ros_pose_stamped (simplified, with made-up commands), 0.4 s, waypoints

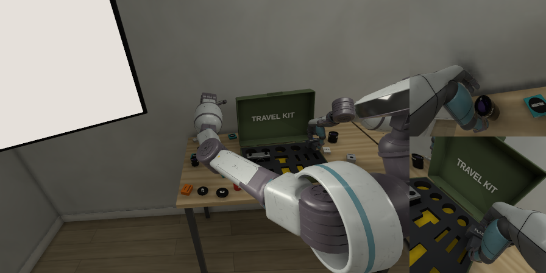R 669 -135 922, 1 2 -100, 100 3 1, 34, tips 22 20 153, 22 92 154, 8 56 79. L 1073 352 915, 1 0 -100, -97 -23 -1, 81, tips 21 -7 153, 34 -109 155, 9 -109 154. Base. Camera -223 477 1601, 86 -6 -51, -15 -98 -14
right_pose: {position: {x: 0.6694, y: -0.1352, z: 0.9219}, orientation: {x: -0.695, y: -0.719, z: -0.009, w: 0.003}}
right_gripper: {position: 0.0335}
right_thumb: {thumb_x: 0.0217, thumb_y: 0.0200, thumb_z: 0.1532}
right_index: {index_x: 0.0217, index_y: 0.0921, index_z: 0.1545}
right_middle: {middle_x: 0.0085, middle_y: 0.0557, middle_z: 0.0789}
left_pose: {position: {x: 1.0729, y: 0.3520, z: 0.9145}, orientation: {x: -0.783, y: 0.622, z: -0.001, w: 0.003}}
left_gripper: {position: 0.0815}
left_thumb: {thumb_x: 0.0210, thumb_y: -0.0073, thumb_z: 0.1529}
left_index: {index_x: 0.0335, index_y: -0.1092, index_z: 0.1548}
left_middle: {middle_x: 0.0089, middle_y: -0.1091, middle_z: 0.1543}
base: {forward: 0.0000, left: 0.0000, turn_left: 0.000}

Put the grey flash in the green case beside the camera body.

right_pose: {position: {x: 0.6709, y: -0.0031, z: 0.9175}, orientation: {x: -0.753, y: -0.658, z: -0.006, w: 0.005}}
right_gripper: {position: 0.0184}
right_thumb: {thumb_x: 0.0234, thumb_y: 0.0424, thumb_z: 0.1493}
right_index: {index_x: 0.0246, index_y: 0.0706, index_z: 0.1497}
right_middle: {middle_x: 0.0085, middle_y: 0.0550, middle_z: 0.0794}
left_pose: {position: {x: 1.0733, y: 0.3510, z: 0.9137}, orientation: {x: -0.783, y: 0.622, z: -0.001, w: 0.003}}
left_gripper: {position: 0.0818}
left_thumb: {thumb_x: 0.0210, thumb_y: -0.0071, thumb_z: 0.1529}
left_index: {index_x: 0.0335, index_y: -0.1094, index_z: 0.1548}
left_middle: {middle_x: 0.0089, middle_y: -0.1099, middle_z: 0.1543}
base: {forward: 0.0001, left: 0.0001, turn_left: 0.000}
